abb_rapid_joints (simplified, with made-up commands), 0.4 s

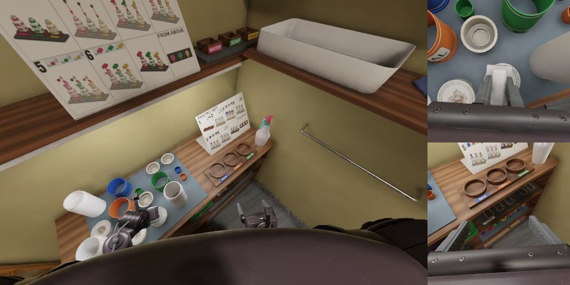R joints -23 54 -71 122 66 -24 26, 267 -195 978, 78 1 -62, 1 -100 0, 104. L joints -39 14 1 112 -8 -53 27, 311 277 884, 34 6 -94, 17 -99 0, 23. Torso joints 946. Base. Head -7 53. Camera 125 -10 1649, 60 -7 -80, -12 -99 0
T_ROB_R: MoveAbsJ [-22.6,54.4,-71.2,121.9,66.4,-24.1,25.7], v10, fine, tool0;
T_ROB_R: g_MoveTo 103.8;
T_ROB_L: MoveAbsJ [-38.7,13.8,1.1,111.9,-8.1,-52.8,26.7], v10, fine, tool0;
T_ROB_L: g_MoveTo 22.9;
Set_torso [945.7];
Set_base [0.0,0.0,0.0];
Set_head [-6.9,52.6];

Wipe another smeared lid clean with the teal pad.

T_ROB_L: MoveAbsJ [-39.2,10.2,4.3,113.6,-1.0,-56.9,31.8], v100, fine, tool0;
T_ROB_L: g_MoveTo 17.0;
